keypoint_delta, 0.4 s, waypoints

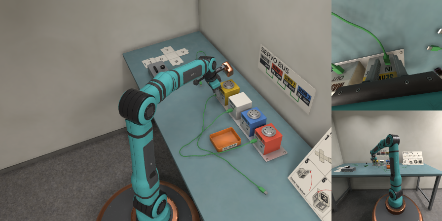R 154 1137 1292, 24 97 9, -35 0 94, 36. Base. Camera 2000, -8 69 72, 99 12 0

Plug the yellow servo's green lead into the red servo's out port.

R491466432494501487511501492
